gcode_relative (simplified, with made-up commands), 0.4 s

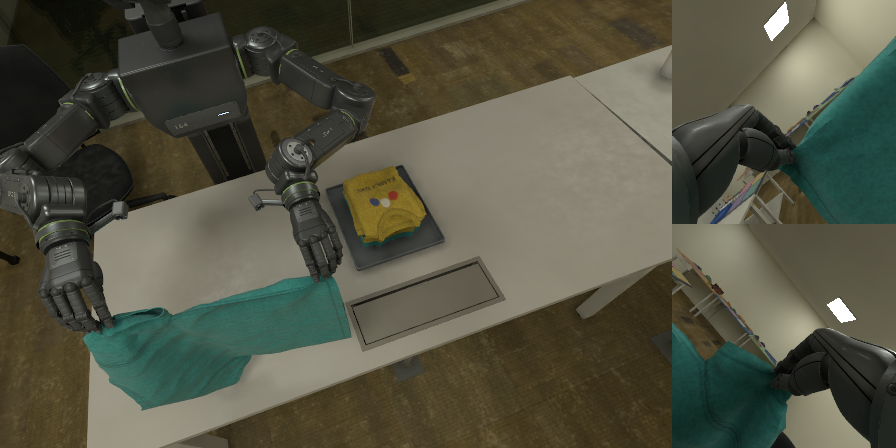R 743 -148 504, 67 0 -75, 73 23 65, 0, tips 12 33 105, 18 43 106, 2 40 106, -10 38 103, -23 40 92. L 742 156 425, 67 1 -74, -74 1 -67, 0, tips 12 -34 105, 19 -44 106, 3 -42 106, -11 -38 102, -23 -40 92. Base. Camera 1035 147 997, -54 10 -83, 31 94 -10

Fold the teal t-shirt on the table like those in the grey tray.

T1 G91 G1 X12.9 Y2.5 Z-17.0 A-0.1 B-0.4 C0.0 S0.0
T2 G91 G1 X13.3 Y2.3 Z-18.8 A-0.6 B-0.3 C0.0 S0.4
